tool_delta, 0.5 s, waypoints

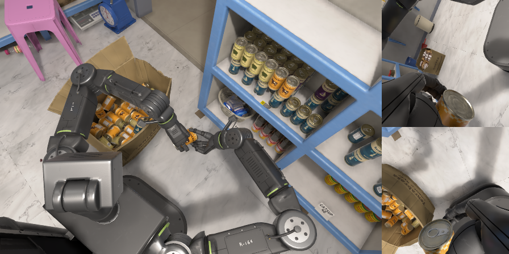R 61 794 364, -90 20 39, 13 97 -20, 61, tips 13 2 105, 20 75 105, 6 76 105, -8 34 55, -18 33 50. L 15 791 342, 23 94 23, -54 -8 84, 47, tips 13 -9 104, 20 -68 105, 5 -68 105, -9 -36 47, -18 -35 43. Base. Camera 1364, 6 89 45, 100 -7 0

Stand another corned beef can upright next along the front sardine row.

R500500503500500500474t500506500i500492500m500492500r500500499l500500500 L500500500500500500486t503465491i498519496m499518495r500500500l501500500 B500500500
